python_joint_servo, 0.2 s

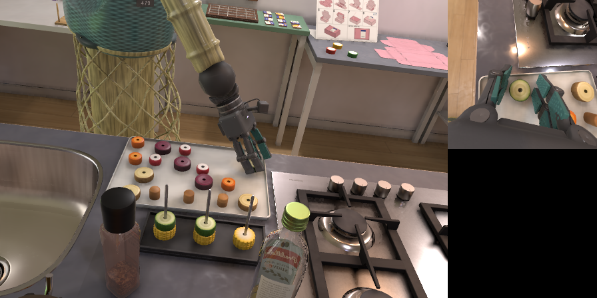R joints 121 -2 23 95 17 2 131, 855 78 34, 44 37 -82, 65 -76 0, 51. Torso joints 718. Base. Camera 1476 -419 592, -70 44 -56, 46 88 11
arm.servo_j([2.120, -0.030, 0.394, 1.657, 0.297, 0.042, 2.282])
arm.gripper.move(0.051)
torso.move(0.718)
base.move(0.000, 0.000, 0.000)

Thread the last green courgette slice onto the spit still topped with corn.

arm.servo_j([2.122, -0.030, 0.395, 1.660, 0.298, 0.043, 2.282])
arm.gripper.move(0.039)
